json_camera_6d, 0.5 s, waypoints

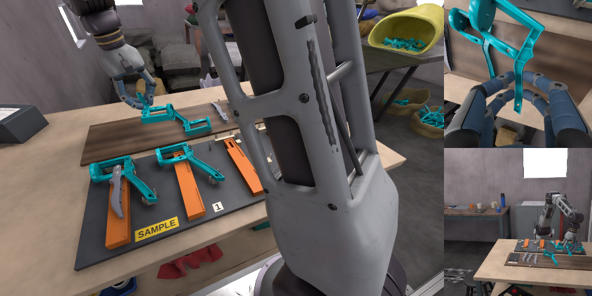R -233 -140 529, 13 66 74, -80 51 -31, 9, tips 18 -11 146, 18 14 146, -18 13 146, -18 -12 146. Base. Head -22 42. Camera 359, 0 -74 -68
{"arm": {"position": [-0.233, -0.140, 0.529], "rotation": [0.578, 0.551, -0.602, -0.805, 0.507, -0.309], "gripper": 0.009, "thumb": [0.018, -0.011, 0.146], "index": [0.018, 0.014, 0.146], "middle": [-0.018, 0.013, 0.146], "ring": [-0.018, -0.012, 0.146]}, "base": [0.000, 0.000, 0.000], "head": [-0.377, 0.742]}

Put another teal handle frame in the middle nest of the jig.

{"arm": {"position": [-0.165, -0.119, 0.505], "rotation": [0.009, 0.724, -0.689, -0.994, 0.081, 0.072], "gripper": 0.000, "thumb": [0.018, 0.002, 0.140], "index": [0.018, -0.005, 0.137], "middle": [-0.018, -0.006, 0.137], "ring": [-0.018, 0.007, 0.137]}, "base": [0.000, 0.000, 0.000], "head": [-0.376, 0.742]}
